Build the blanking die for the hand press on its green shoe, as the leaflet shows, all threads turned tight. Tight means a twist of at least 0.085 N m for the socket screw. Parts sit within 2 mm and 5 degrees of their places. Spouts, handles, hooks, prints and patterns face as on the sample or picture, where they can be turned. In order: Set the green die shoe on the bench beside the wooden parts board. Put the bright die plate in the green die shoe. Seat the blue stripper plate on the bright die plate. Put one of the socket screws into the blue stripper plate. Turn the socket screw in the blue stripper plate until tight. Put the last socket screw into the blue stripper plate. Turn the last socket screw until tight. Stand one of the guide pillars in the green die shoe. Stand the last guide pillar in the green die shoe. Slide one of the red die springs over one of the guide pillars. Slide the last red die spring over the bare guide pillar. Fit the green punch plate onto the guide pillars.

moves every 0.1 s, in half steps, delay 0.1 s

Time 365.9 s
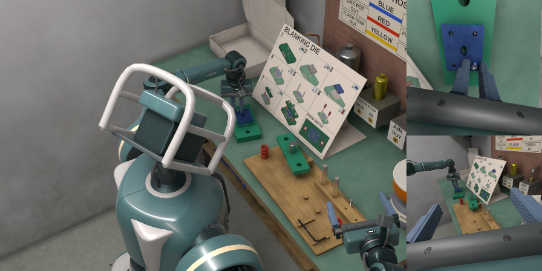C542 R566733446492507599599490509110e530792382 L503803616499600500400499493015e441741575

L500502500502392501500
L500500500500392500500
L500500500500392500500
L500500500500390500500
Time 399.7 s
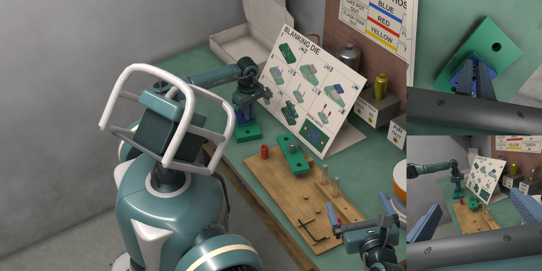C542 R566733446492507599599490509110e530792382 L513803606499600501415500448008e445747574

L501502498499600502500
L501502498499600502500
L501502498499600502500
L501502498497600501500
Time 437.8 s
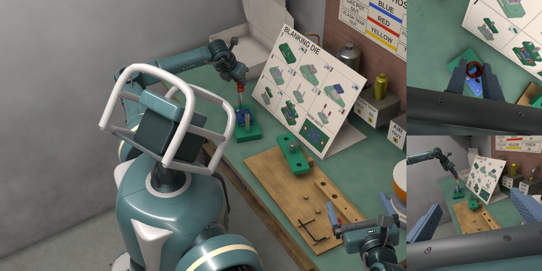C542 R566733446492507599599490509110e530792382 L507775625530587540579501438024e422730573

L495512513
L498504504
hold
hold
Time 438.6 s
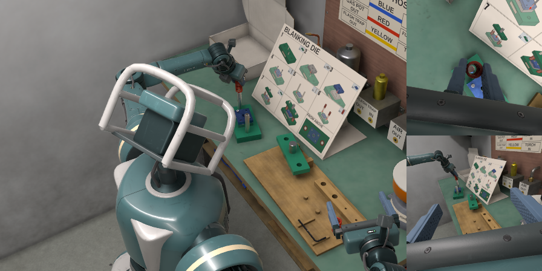C542 R566733446492507599599490509110e530792382 L506779628529585543581501442024e422731573

L500510500
L500514500
L500522500
L500528500
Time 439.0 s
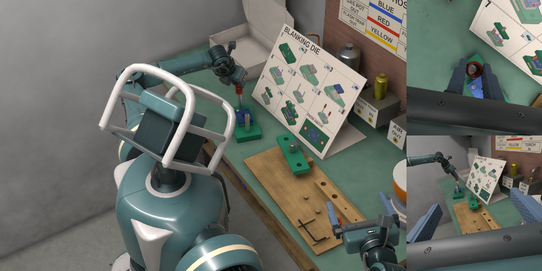C542 R566733446492507599599490509110e530792382 L506781628529585543581501442024e422731573

L500538500
L500546500
L500548500
L500548500
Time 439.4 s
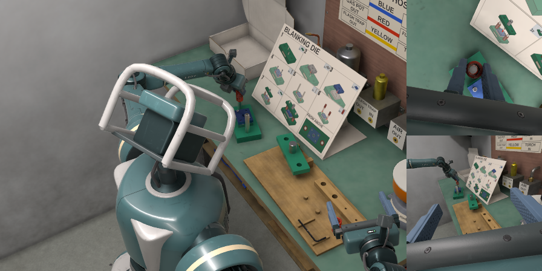C542 R566733446492507599599490509110e530792382 L506790628529585543581501442024e423733573

L500542500e507504503
L501534498e507500503
L500522500
L500516500
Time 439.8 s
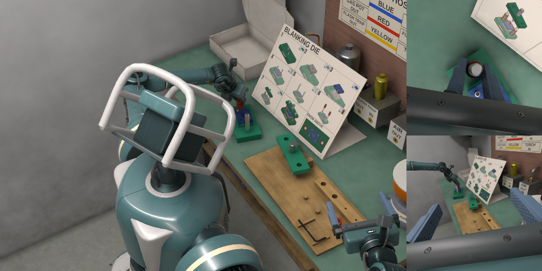C542 R566733446492507599599490509110e530792382 L506799628529585543581501442024e424734573

L500510500
hold
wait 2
L500498500500500500513
hold
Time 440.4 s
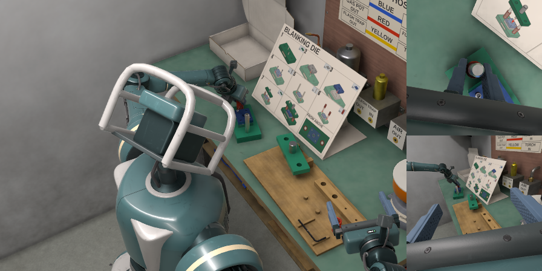C542 R566733446492507599599490509110e530792382 L506801628529585543581501442024e425734573

hold
hold
hold
hold
L500476500
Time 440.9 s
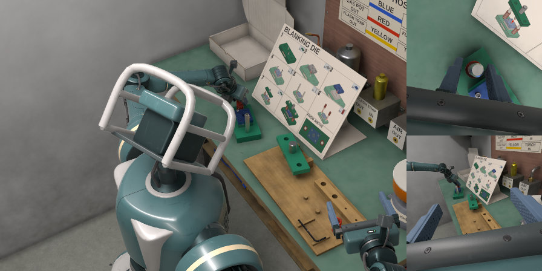C542 R566733446492507599599490509110e530792382 L506801628529585543581501442037e425734573

L501448498500500500507
L502424494500502500500
L507416483499506502500
L522434453498510504500
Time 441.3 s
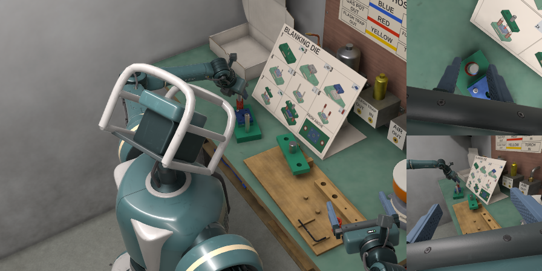C542 R566733446492507599599490509110e530792382 L506790628530585543581501441045e423732573

L539460419498514504500
L545486404497516503500
L546500400497518501500
L547506398497518501500
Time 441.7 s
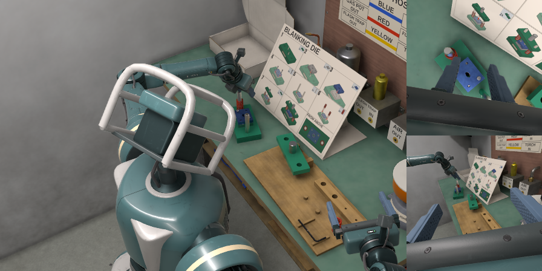C542 R566733446492507599599490509110e530792382 L513780612532587539575502434044e423731573

L547506398497518503500
L546506400498518504500
L548506401499518502500
L546506400498516499500
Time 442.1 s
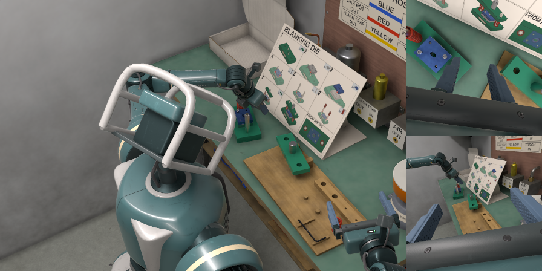C542 R566733446492507599599490509110e530792382 L524782590535588533565503424044e429735574

L547506398498516499500e552520505
L546506400497518501500
L548504401497518501500
L546506400498518499500
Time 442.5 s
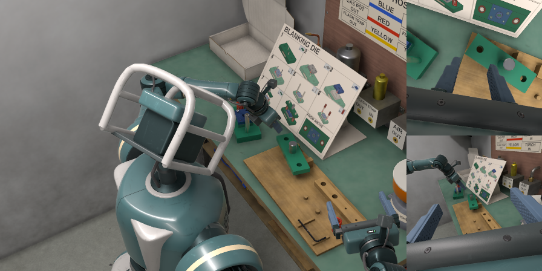C542 R566733446492507599599490509110e530792382 L534783567539588527554502416044e441740575

L546506400500518500500
L546504400500518500500
L549504399498518499500
L548504401498518499500e583518474
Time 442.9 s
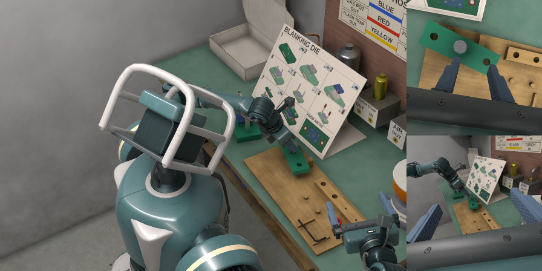C542 R566733446492507599599490509110e530792382 L544784544542588521542502409044e458746572

L547504398499518497500e580514471
L547506398499516497500
L546506400501516498500
L548504401501518498500
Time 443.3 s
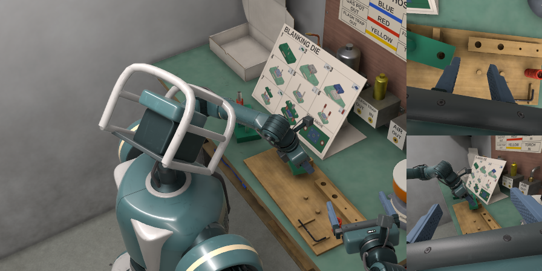C542 R566733446492507599599490509110e530792382 L554785522545588515530500405044e476750565

L546506402499518497500
L544510406500516496500
L541514413500516496500
L535520428499514497500
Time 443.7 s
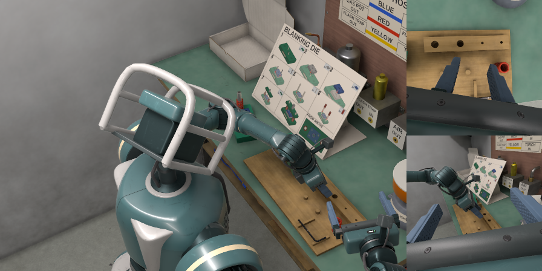C542 R566733446492507599599490509110e530792382 L564787500548587509517501402044e492753553

L527526442501510498500
L519528460501508498500
L513524473499506497500
L505514487
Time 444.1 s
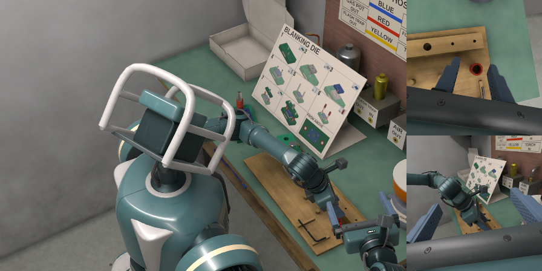C542 R566733446492507599599490509110e530792382 L571792486550586505509501400044e500756544

L502504496500502500500
hold
hold
L496516498
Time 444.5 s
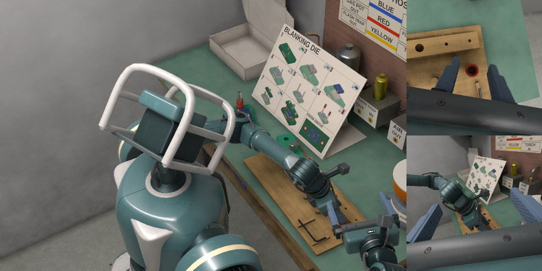C542 R566733446492507599599490509110e530792382 L571794485550586504507501400044e500757543

L494532498
L496538498
L500536500
L500532500
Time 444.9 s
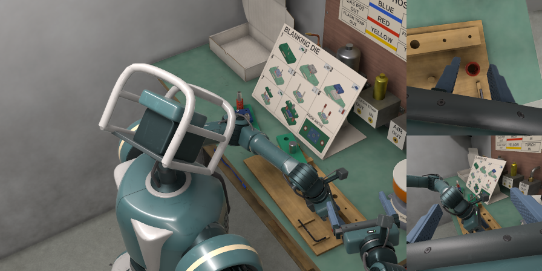C542 R566733446492507599599490509110e530792382 L571800484551586504507501400044e499760542

L500524500
L500514500
hold
hold
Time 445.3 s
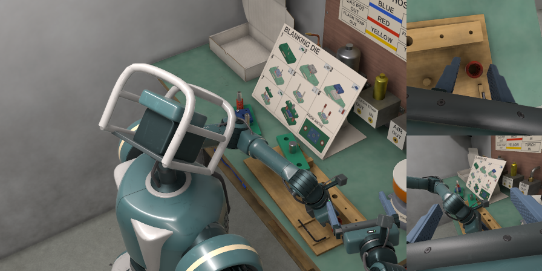C542 R566733446492507599599490509110e530792382 L571805484551586504507501400044e498762542

hold
L500498500500500500460
L500498500500500500460
L500500500500500500460
hold
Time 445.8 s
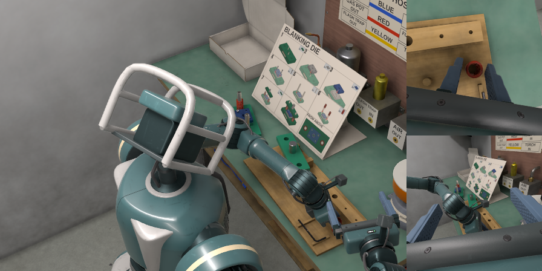C542 R566733446492507599599490509110e530792382 L571805484551586504507501400032e498762542

hold
hold
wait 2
L499478502500498500500
L495454507499494502500
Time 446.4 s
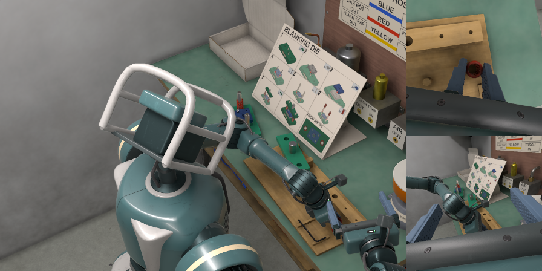C542 R566733446492507599599490509110e530792382 L571805484551586504507501400025e498762542

L489434521499488502500
L480428537499484502500e497464527
L470434557498482504500
L460444574498482504500
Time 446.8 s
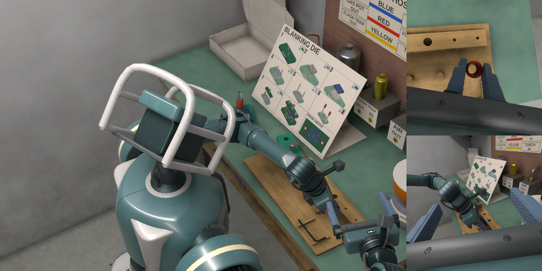C542 R566733446492507599599490509110e530792382 L568792489549587508515500401025e498756545

L454458583498480504500
L452470588501480503500
L451478590501480503500
L450484592501480503500
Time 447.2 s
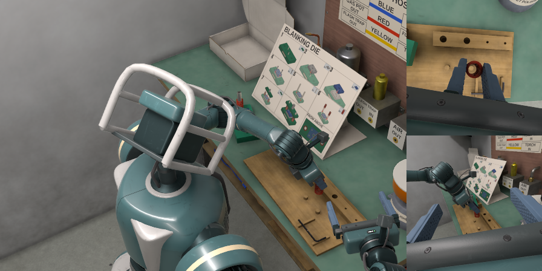C542 R566733446492507599599490509110e530792382 L559782507546588514529500404025e489752557

L450488592501480503500
L450488592499480502500
L449488589499480502500
L451490590502480501500
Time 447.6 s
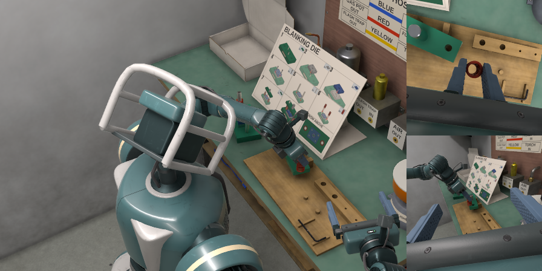C542 R566733446492507599599490509110e530792382 L548779527542589520544500410025e473749567

L451490590502482501500
L451488590502482501500
L450488592502480501500e419466518
L451488590500480500500
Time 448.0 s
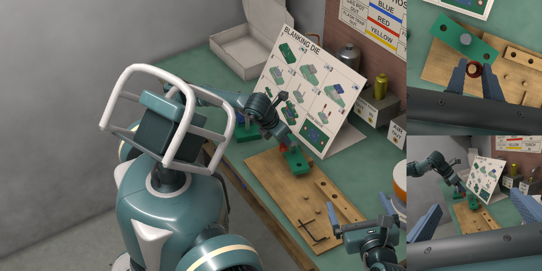C542 R566733446492507599599490509110e530792382 L537776548538588527556501417025e455744573

L450488592501480498500
L449488591503480499500
L449488589503480499500
L452490588503480499500
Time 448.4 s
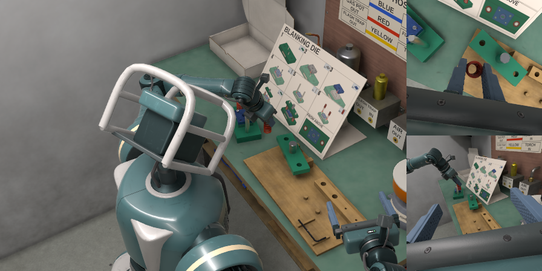C542 R566733446492507599599490509110e530792382 L526774568534588533568501427025e437737575

L455498585503482499500
L459504576503484499500
L465510563502486496500
L472518551502488496500
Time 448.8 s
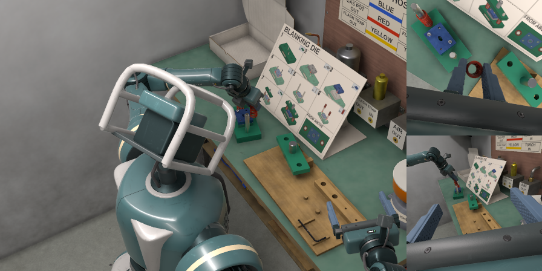C542 R566733446492507599599490509110e530792382 L516773587530587539578501437025e425732574

L480522537503490499500
L488522523502494501500
L495514513
L498504506500498500500
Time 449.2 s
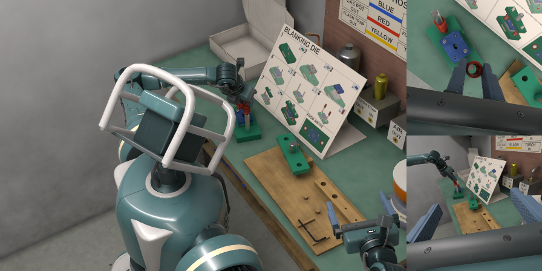C542 R566733446492507599599490509110e530792382 L512777596528586542582501443025e421730572

hold
L501498498
hold
hold
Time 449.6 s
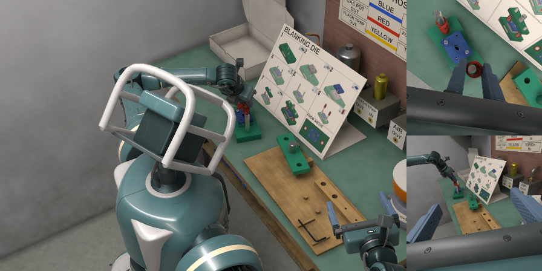C542 R566733446492507599599490509110e530792382 L511778597528586542583501444025e421730572

L503502499
L503504499502500501500
L501508498
L501508498
L500510500
